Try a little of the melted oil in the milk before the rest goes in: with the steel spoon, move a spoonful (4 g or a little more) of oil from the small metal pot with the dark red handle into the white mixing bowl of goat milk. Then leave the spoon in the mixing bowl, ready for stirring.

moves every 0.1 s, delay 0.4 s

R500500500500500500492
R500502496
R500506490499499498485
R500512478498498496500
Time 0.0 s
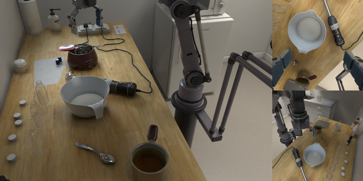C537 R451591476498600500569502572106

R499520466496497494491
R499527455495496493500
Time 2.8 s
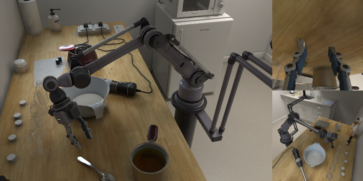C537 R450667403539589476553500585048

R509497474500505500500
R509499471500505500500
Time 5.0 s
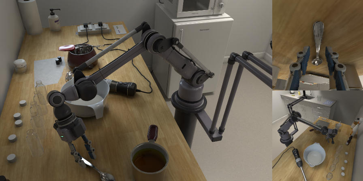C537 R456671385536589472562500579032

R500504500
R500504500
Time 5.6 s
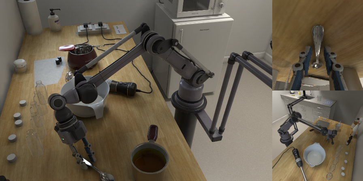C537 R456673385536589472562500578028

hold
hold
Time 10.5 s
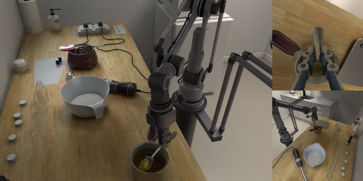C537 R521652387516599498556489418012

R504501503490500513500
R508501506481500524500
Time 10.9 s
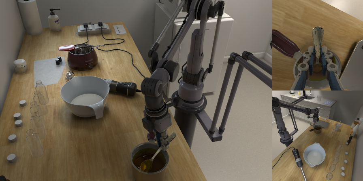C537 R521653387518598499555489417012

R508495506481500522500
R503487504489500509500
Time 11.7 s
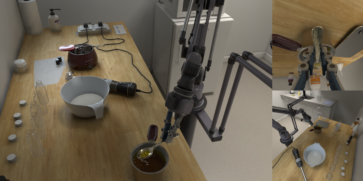C537 R524647393472588461560484422013

R471497541502505501500
R467499547502506502500
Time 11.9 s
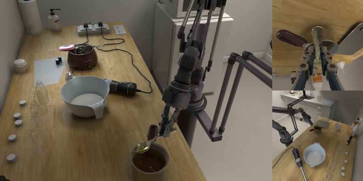C537 R521644397472588460558483421013

R464500551502507502500
R462500555503508502500
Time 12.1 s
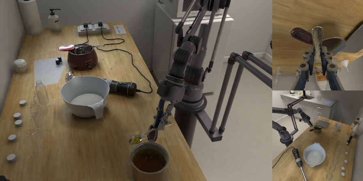C537 R516643405471588461556483419013

R461501556503507502500
R461501556503507502500
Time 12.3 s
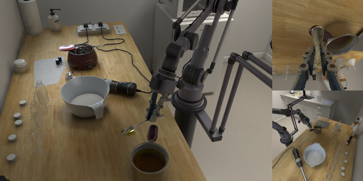C537 R509643415469588464553484417013

R461500555503507502500
R463500552503507502500
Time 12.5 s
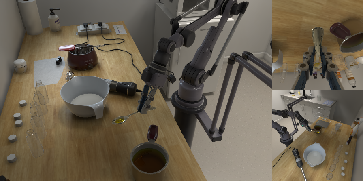C537 R501643427466588467549486414013

R466501547502507501500
R470501542502506501500
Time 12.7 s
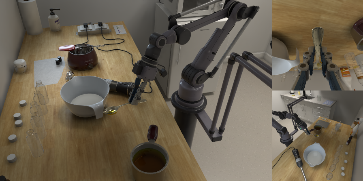C537 R492643439464588469545488411013

R474501535502505501500
R479501528501504501500
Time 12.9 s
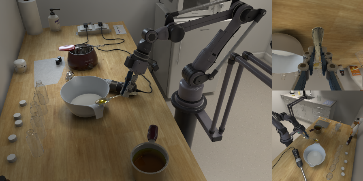C537 R484643450461588472541489409013

R484500521500503500500
R489500515
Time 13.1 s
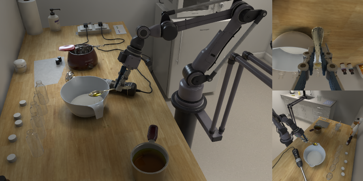C537 R478643459460588475536490407012

R493500508500501497500
R495500502501501494500
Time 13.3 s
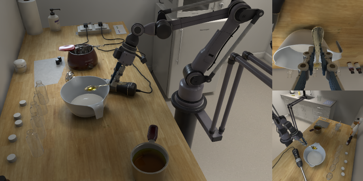C537 R473643466458588476534491406012

R494499499504500488500
R493499498505500482500
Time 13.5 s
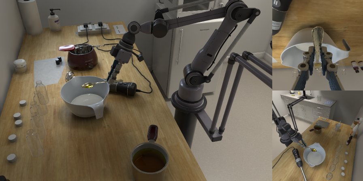C537 R471643469458588477533490406012

R491499497506500478500
R490499497507500477500
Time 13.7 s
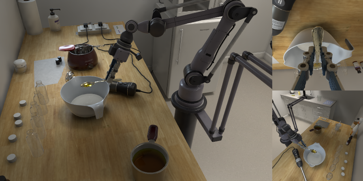C537 R470643470462590477531490406012

R490499498507500477500
R491499498506501478500
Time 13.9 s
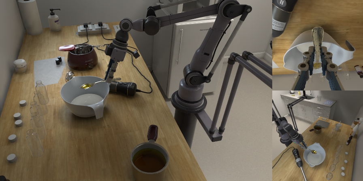C537 R468643469474595481530489405012

R493499498505501482500
R495499498504500488500
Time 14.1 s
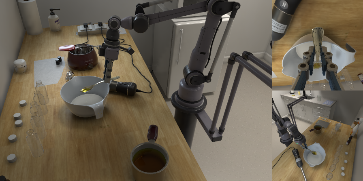C537 R466643469491599486528489405012

R498499500502500494500
R499500500
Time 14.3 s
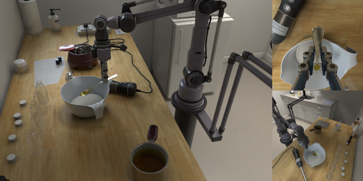C537 R464642468508599491526489404012

hold
hold
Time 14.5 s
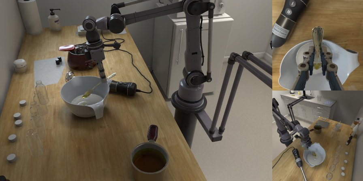C537 R463642468518598494525490404012

hold
hold
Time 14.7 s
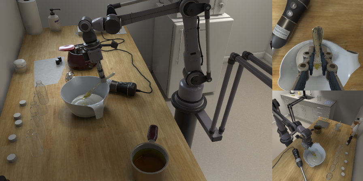C537 R463642468520598495524490404012

hold
hold
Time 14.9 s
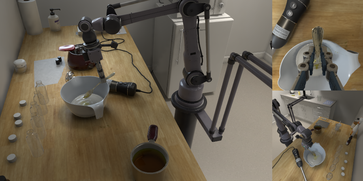C537 R463642468520598495524490404012

hold
hold
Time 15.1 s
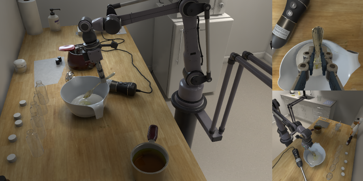C537 R463642468520598495524490404012

hold
hold
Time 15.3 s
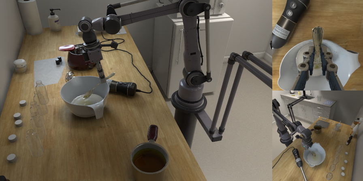C537 R463642468520598495524490404012

hold
hold
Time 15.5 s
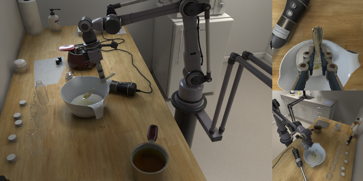C537 R463642468520598495524490404012

hold
hold
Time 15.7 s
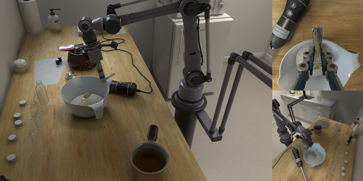C537 R463642468520598495524490404012

R502498501498500505500
R505497501496500511500
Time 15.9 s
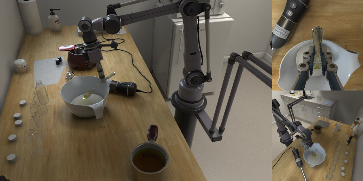C537 R463642468520598495524490404012

R510495501493500520500
R514493500491499527500
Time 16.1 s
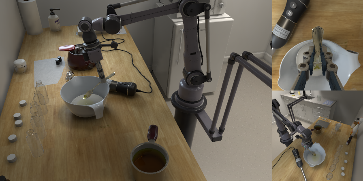C537 R463642468520598495524490404012

R520493492491498528500
R526494481492497525500
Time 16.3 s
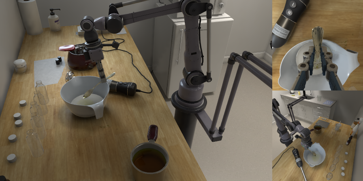C537 R464642468512599492525489404012

R531496470493496519500
R536499457496495510500
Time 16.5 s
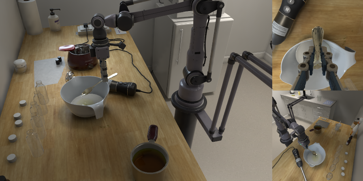C537 R466640468493599485528488405012

R539501447499494503500
R540502444500493500500
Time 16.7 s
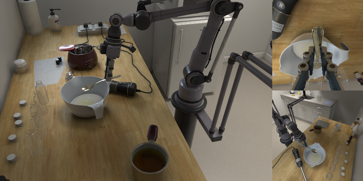C537 R472639464474594479533488406012

R541502444499492499500
R541501444499493499500
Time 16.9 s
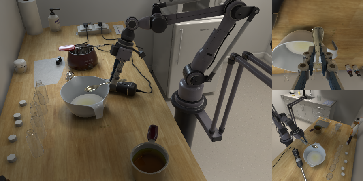C537 R480639455467591475537488408012

R541502444499493499500
R540502443499493499500
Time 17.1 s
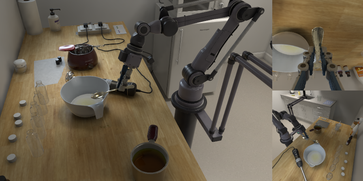C537 R488639443467591474541489410012

R539502443500493498500
R539502443501493496500
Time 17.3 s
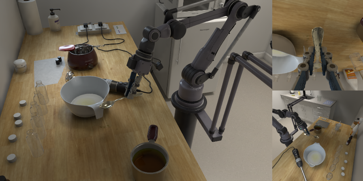C537 R497639431469591472546489412012

R537502446503493494500
R532503451505494491500
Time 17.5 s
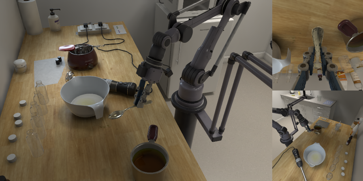C537 R506640419470591470550489414012

R522504462506495490500
R511503478506497490500
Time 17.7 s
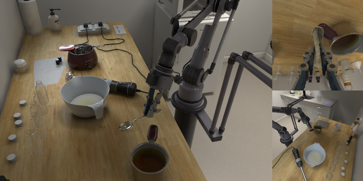C537 R514640407473591470554488417012

R503502491505499493500
R500501497
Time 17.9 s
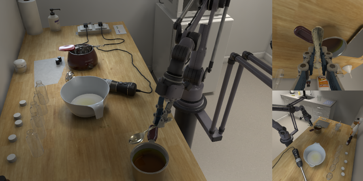C537 R522641396480594472558488419012

R500500499501500499500
hold
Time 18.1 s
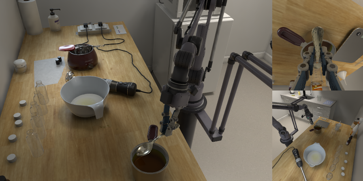C537 R524641391488596476559488420012

hold
hold
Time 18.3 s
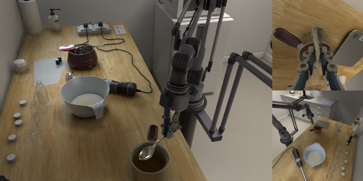C537 R524642390490597478559488420012

hold
hold
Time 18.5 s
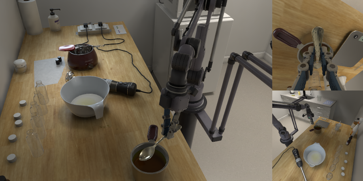C537 R525642390491597478559488420012

hold
hold
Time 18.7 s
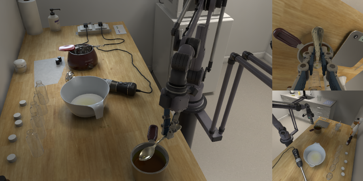C537 R525642390491597478559488420012

hold
hold
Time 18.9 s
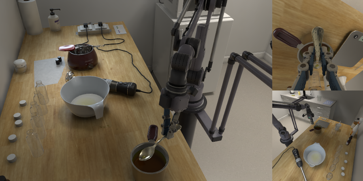C537 R524642390491597478559488420012

R498503499501500498500
R497507498503500495500
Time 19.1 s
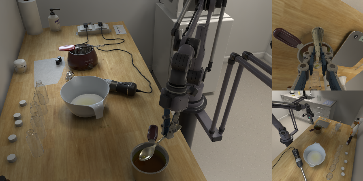C537 R524642390491597478559488420013

R496511498506500493500
R495513497507500491500
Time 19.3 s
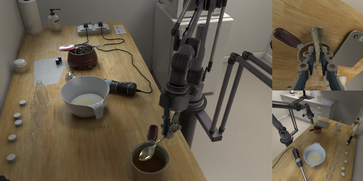C537 R524642390491597478559488420013

R495514496508500490500
R495514496508500490500
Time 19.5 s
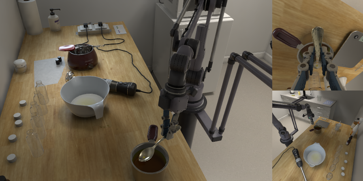C537 R524643389494598480558487420013

R496513497507500491500
R496511498506500492500
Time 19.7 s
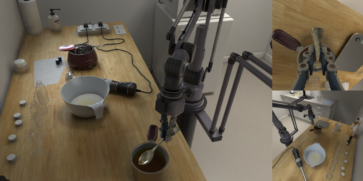C537 R523646389501599486557488419013

R497508498504500495500
R498504498503500497500
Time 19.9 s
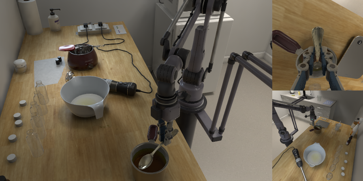C537 R522649388508599492556488418013

R500502499
R501501501499500502500
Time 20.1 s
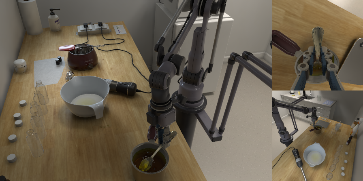C537 R521652388515599496556489418013

R504501503490500513500
R508500506481500524500
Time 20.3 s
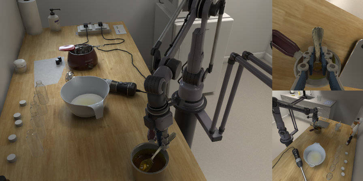C537 R521653387517599498555489417013

R510501508476500531500
R511501508475500532500
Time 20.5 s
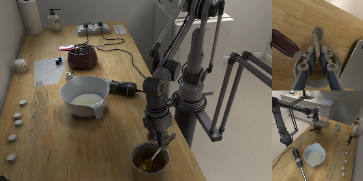C537 R521653387516599498556489418013

R508494507481500521500
R502486505490500507500
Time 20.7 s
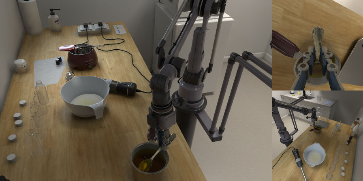C537 R522653388499599485557488419013

R496483505
R493483509498501499500
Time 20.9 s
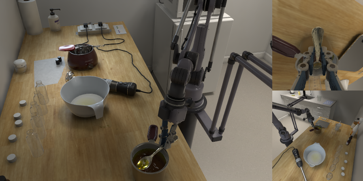C537 R524654390475591468560488421013

R490486515499502499500
R485488522500503500500
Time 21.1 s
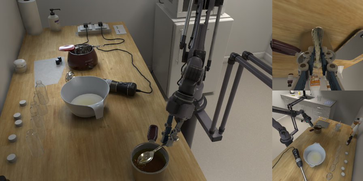C537 R525651391470587460561485422013

R480491530500504500500
R475495536501505501500
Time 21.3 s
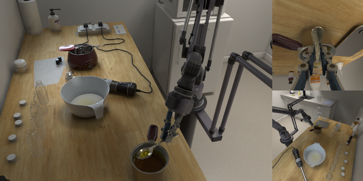C537 R524647393470586459560484422013

R471498542501505501500
R467499547502506501500
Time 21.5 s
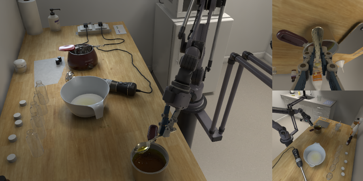C537 R521644398470586460559484421013

R464500552502507502500
R461500555503507502500
